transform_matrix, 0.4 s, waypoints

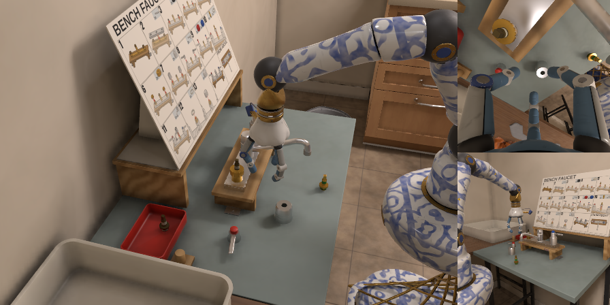R 529 82 148, 0 1 -100, -99 -12 0, 53, tips 0 -35 147, 30 17 147, -29 17 147. Base. Camera 463 954 871, 14 -78 -61, -99 -17 -2
matrix: 0.119 -0.993 -0.004 0.529 -0.993 -0.119 0.015 0.082 -0.015 0.002 -1.000 0.148; gripper: 0.053; thumb: 0.000 -0.035 0.147; index: 0.030 0.017 0.147; middle: -0.029 0.017 0.147
base: 0.000 0.000 0.000

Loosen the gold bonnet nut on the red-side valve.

matrix: 0.043 -0.999 -0.006 0.598 -0.999 -0.043 0.013 0.057 -0.014 0.006 -1.000 0.159; index: 0.031 0.017 0.147; middle: -0.030 0.017 0.147
